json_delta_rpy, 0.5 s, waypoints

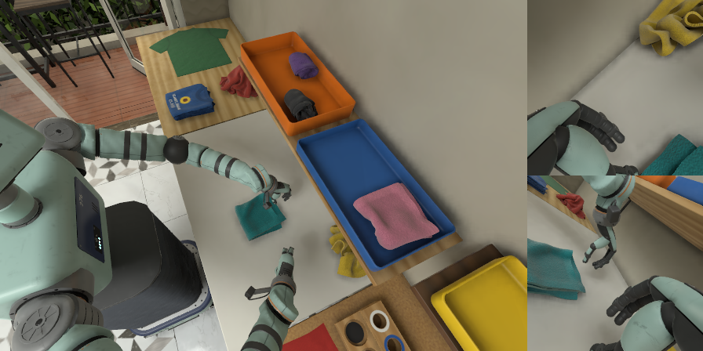R 529 -241 903, 12 24 -96, 69 68 26, 33, tips 12 16 104, 18 62 105, 3 62 105. L 625 -27 848, -8 -9 -99, -99 -6 9, 28, tips 12 -19 104, 18 -59 106, 3 -59 105. Base. Camera 405 -358 1696, 21 46 -86, 92 -39 1

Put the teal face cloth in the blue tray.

{"right": {"position": {"x": -6.3, "y": 15.8, "z": -4.0}, "rotation": {"roll": 0.1, "pitch": 0.1, "yaw": -4.1}, "grip": 0.46, "thumb": {"thumb_x": 0.0, "thumb_y": -2.0, "thumb_z": 0.0}, "index": {"index_x": 0.0, "index_y": 2.0, "index_z": 0.0}, "middle": {"middle_x": 1.0, "middle_y": 2.0, "middle_z": 0.0}}, "left": {"position": {"x": -13.2, "y": 32.8, "z": 20.0}, "rotation": {"roll": 0.4, "pitch": -4.4, "yaw": -7.2}, "grip": 0.35, "thumb": {"thumb_x": 0.2, "thumb_y": -0.3, "thumb_z": 0.0}, "index": {"index_x": 0.0, "index_y": -1.0, "index_z": 0.0}, "middle": {"middle_x": 0.0, "middle_y": -1.0, "middle_z": 0.0}}}
